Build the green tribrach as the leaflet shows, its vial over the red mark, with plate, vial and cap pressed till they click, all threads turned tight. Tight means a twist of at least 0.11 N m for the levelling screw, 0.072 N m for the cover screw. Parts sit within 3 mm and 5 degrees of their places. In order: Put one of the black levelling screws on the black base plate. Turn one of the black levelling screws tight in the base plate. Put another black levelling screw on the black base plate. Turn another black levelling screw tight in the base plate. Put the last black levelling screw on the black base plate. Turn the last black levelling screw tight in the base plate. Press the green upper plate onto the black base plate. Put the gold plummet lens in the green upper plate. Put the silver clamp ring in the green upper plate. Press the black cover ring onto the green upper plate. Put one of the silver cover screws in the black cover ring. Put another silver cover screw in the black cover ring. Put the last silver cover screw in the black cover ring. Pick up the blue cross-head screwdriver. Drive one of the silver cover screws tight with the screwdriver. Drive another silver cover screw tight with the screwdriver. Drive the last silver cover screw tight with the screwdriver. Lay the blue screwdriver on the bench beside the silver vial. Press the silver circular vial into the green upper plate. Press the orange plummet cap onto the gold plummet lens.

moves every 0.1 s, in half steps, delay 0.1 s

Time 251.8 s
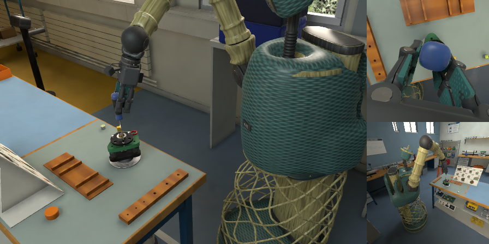C532 R440638499470595494482501598030e519526590

R502504486500598498500e569482351
R498504486500602498500e558498355
R494504487500608498500e546512355
R492504489500610500500e535522362
R492504489502612502500e521530372
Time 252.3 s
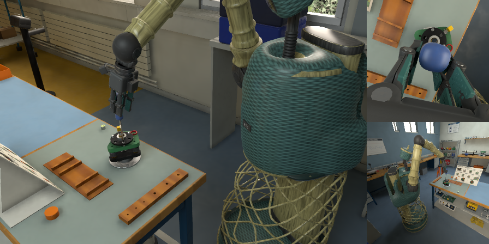C532 R439638496481596521572499569031e533526552

R491504492502600502500e495528416
R493504495502576502500e463518478
R494504501500548502500e462508510
hold
hold
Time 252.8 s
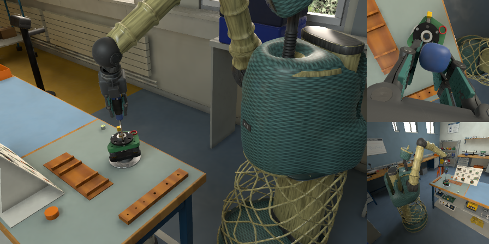C532 R437639495495596529598499518030e528530544

R500504498502504502500
R500504500
hold
R502504502500496502500e492498515
R504502501502484502500e480494537
